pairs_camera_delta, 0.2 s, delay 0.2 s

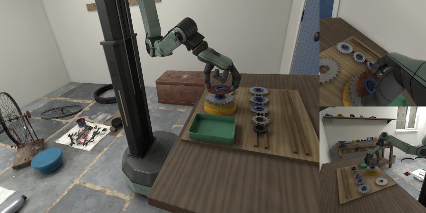R 249 -87 789, 15 85 50, 90 9 -43, 76, tips 20 11 149, 31 104 150, 8 108 150, -13 51 67. Base. Camera 1298, -12 -87 -48

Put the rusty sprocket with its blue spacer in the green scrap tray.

position x=-1 y=-7 z=-4 rotation rx=-0.1 ry=+0.0 rz=+0.0 grip=-15 thumb thumb_x=+2 thumb_y=+31 thumb_z=-4 index index_x=-1 index_y=-14 index_z=-1 middle middle_x=+0 middle_y=-17 middle_z=-3 ring ring_x=+0 ring_y=+0 ring_z=+0 | base forward=+0 left=+0 turn_left=+0.0
